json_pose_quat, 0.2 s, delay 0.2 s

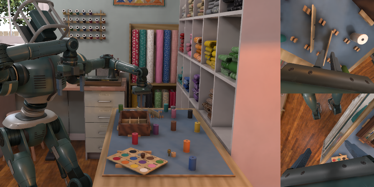R 351 -39 267, 0 0 -100, 0 100 0, 110. L 261 556 71, 0 0 -100, -43 -90 0, 20. Base. Camera 1464 -849 560, -64 74 -22, 75 66 1
{"right": {"position": [0.351, -0.039, 0.267], "rotation": [0.000, 0.000, 1.000, 0.001], "gripper": 0.110}, "left": {"position": [0.261, 0.556, 0.071], "rotation": [0.001, 0.975, -0.222, -0.002], "gripper": 0.020}, "base": [0.000, 0.000, 0.000]}

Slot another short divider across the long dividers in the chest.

{"left": {"position": [0.261, 0.556, 0.039], "rotation": [0.000, 0.975, -0.222, -0.001]}}
